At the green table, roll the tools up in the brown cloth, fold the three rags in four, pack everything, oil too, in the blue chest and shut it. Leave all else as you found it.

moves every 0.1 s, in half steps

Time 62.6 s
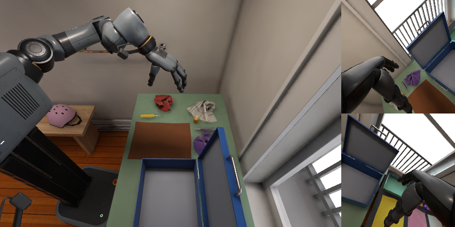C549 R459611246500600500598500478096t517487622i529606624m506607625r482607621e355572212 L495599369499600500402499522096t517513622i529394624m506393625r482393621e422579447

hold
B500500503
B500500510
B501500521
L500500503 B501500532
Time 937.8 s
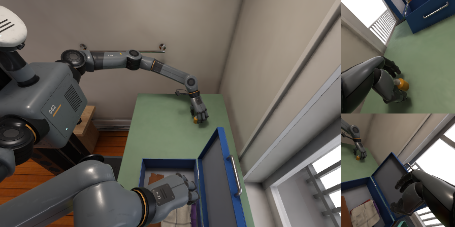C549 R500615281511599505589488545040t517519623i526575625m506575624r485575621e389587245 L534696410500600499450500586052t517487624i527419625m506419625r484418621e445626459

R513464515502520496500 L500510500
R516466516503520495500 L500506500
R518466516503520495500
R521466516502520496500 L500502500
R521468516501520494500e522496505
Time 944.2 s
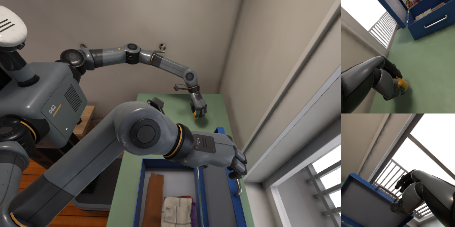C549 R525592293526597499596474497040t517519623i526575625m506575624r485575621e416590254 L532683406500600500450500587022t516475624i525437625m506435624r486442621e445618463

L483464473
L480466467
L478466464
L475468461500500503500
L475468458
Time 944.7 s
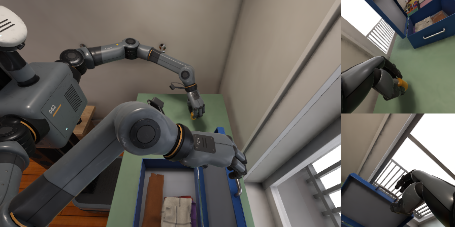C549 R525592293526597499596474497040t517519623i526575625m506575624r485575621e416590254 L527674398500600500450500587022t516475624i525437625m506435624r486442621e444612465

L477472457
L476474455
L476476455
L476480455
L476482455
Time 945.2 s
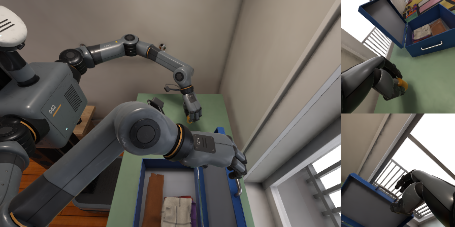C549 R525592292526597499596474497040t517519623i526575625m506575624r485575621e416590254 L521667386500600501450499587022t516475624i525437625m506435624r486442621e445607464

L477484454
L481486456t503487497
L481490458
L481490458
L479492455
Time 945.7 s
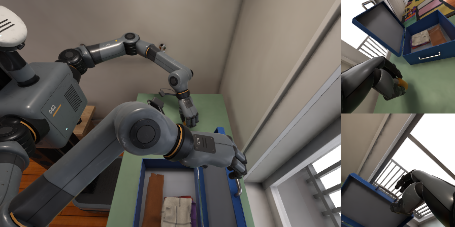C549 R525592292526597499596474497040t517519623i526575625m506575624r485575621e416590254 L515664374499600501450499587022t517475624i525437625m506435624r486442621e448604460

L480492454
L480492454499500498500
L479492453
L480492454
L482494453
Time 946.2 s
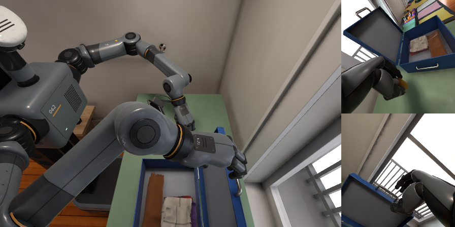C549 R525592292526597499596474497040t517519623i526575625m506575624r485575621e416590254 L510662362500600500450500587022t518475624i525437625m506435624r486442621e450601455

L482494450
L483496452
L486496452
L488496451
L489496452e511470457
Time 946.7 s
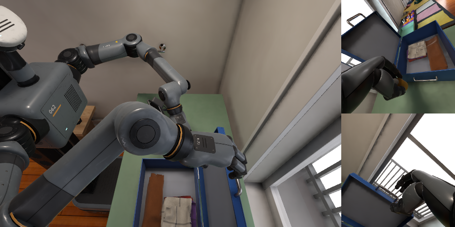C549 R525592292526597499596474497040t517519623i526575625m506575624r485575621e416590254 L506661348500600500450500587022t518475624i525437625m506435624r486442621e454599446

L492498452e507452452
L495500450e506454445
L495504450e505466446
L496506449t501487497m500504499e504474445
L496510449e504486445
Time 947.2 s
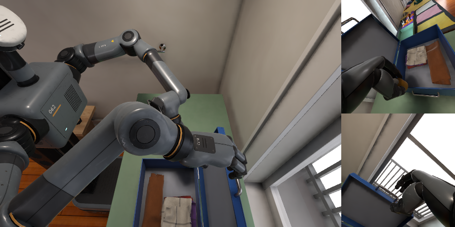C549 R525592292526597499596474497040t517519623i526575625m506575624r485575621e416589254 L504662335500600501450499587022t517475624i525437625m506435624r486442621e455589432

L496516449e504496445
L496518449e502500446
L496520454e502506452
L498520463e501510463
L499512480e501506479
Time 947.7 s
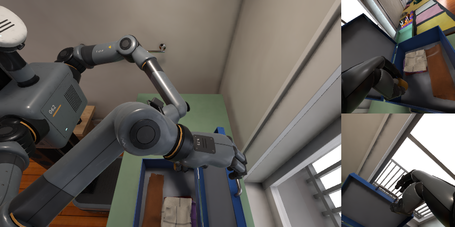C549 R525592292526597499596474497040t517519623i526575625m506575624r485575621e416590254 L503667322500600501450499587022t517474624i525437625m506435625r486442621e456590419

L499504493
hold
hold
L501512492
L502526483498500501500
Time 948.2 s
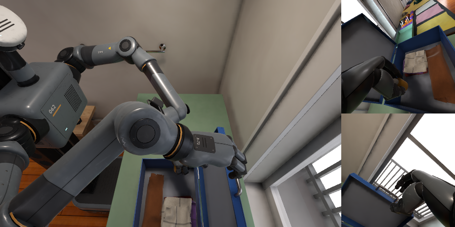C549 R525592293526597499596474497040t517519623i526575625m506575624r485575621e416589254 L503668321500600500450500587022t517474624i525437625m506435625r486442621e456590417

L499538480
L499544480
L498548486
L501544492
L499540496
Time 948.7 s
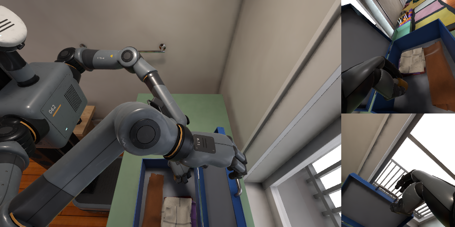C549 R525592292526597499596474497040t517519623i526575625m506575624r485575621e416589254 L503680316499600500450500587022t517474624i525437625m506435625r486442621e457599412

L500536497
L500532500
L501528502
L500524500
L500520500
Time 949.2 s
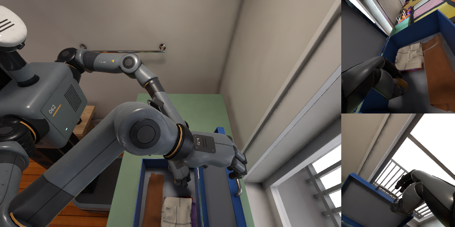C549 R525592292526597499596474497040t517519623i526575625m506575624r485575621e416589254 L503688316499600500450500587022t517474624i525437625m506435625r486442621e457605410

L500514500
L498512501
L498510501
L500506500
L500502500
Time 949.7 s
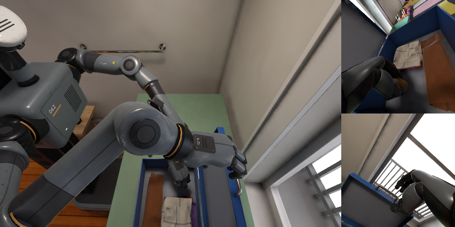C549 R525592292526597499596474497040t517519623i526575625m506575624r485575621e416589254 L503691316500600500450500587022t517474624i525437625m506435625r486442621e457607409

hold
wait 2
L500502500
L500504500
L500508500
L500508500
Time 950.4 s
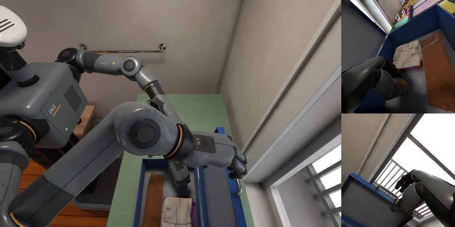C549 R525592292526597499596474497040t517519623i526575625m506575624r485575621e416589254 L503692316500600500450500587022t517474624i525437625m506435625r486442621e456607409

L500510500
L500508500
L498508501
L498506501
L500504500
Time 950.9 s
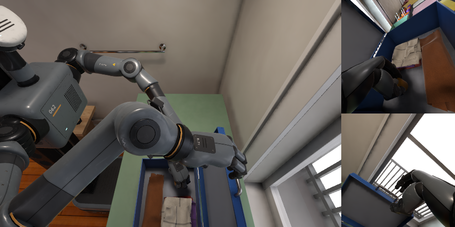C549 R525592292526597499596474497040t517519623i526575625m506575624r485575621e416589254 L503695316500600500450500587022t517474624i525437625m506435625r486442621e456609409

L500502500
L500504500
L500504500
L500504500
hold
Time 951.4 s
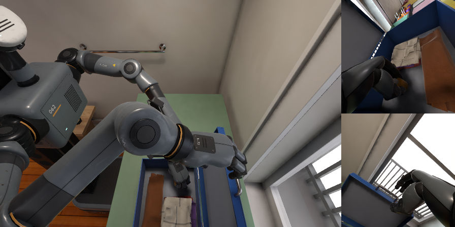C549 R525592292526597499596474497040t517519623i526575625m506575624r485575621e416589254 L503696316500600500450500587022t517474624i525437625m506435625r486442621e456610409

L500504500t500487497
L500504500
L498504501
L500500500
hold
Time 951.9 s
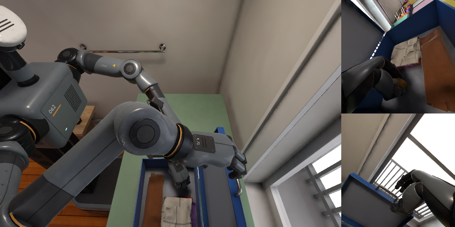C549 R525592292526597499596474497040t517519623i526575625m506575624r485575621e416589254 L503696316500600500450500587022t516474624i525437625m506435625r486442621e456610408

L500500500
hold
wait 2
Lt502492499i500505499m500503499
Lt500498500i500501500m500501500
L498500501t500501500i500499500m500499500r500499500
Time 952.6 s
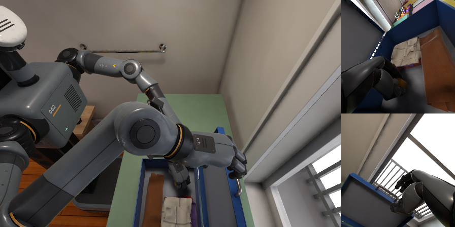C549 R525592292526597499596474497040t517519623i526575625m506575624r485575621e416589254 L503696316500600500450500587023t516475624i525437625m506435625r486442621e456610408

Lt500501500i500499500m500498500r500498500
Lt500502500i500498500m500498500r500497500
Lt500502500i500498500m500497500r500497500
Lt500506500i501491500m500494500r499491500
Lt501508500i501488500m500491500r499487500
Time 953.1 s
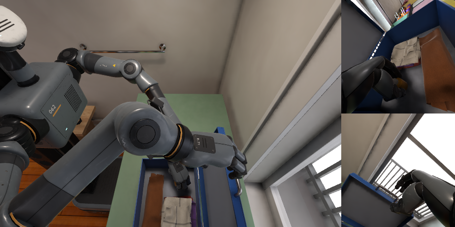C549 R525592292526597499596474497040t517519623i526575625m506575624r485575621e416589254 L503696316500600500450500587034t516480624i526430625m506429625r486435621e456610409

Lt501505500r499488500
Lr499491500
hold
Lr500497500
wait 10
L500498500
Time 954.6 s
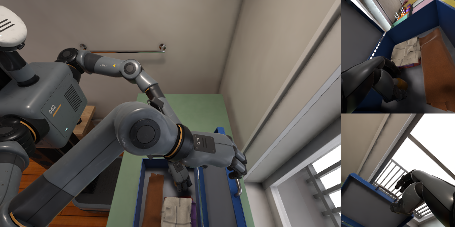C549 R525592292526597499596474497040t517519623i526575625m506575624r485575621e416589254 L503696316500600500450500587044t516484624i526423625m506423625r485423621e456610409

L500496500
L500490500
L500484500
L500478500
L500474500
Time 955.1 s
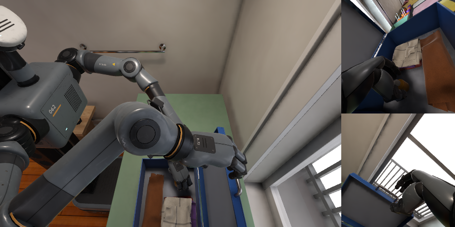C549 R525592292526597499596474497040t517519623i526575625m506575624r485575621e416589254 L503693316500600500450500587044t516484624i526423625m506423625r485423621e456608409

L497468500
L497460500502500499500
L497454500
L500448500
L498446501
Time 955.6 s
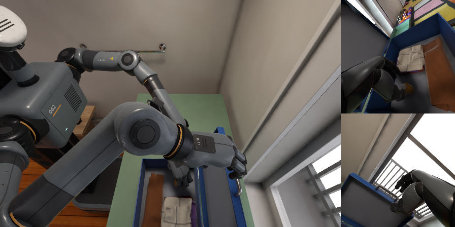C549 R525592292526597499596474497040t517519623i526575625m506575624r485575621e416589254 L503682316501600500450500587044t516484624i526423625m506423625r485423621e456600410

L496442508
L494440515e497452518
L493446519e494450521
L492454522e494458524
L492466528e493464526
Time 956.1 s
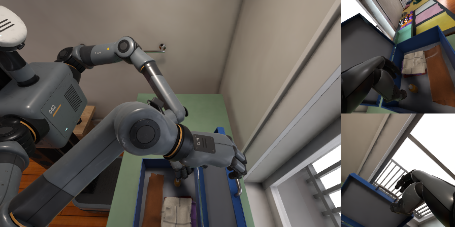C549 R525592292526597499596474497040t517519623i526575625m506575624r485575621e416590254 L502668320501600500450500587044t516484624i526423625m506423625r485423621e455588416

L491474533e493466529
L488480539e493468535
L486482546e489464540
L484484552e485460541
L484484555e482458541
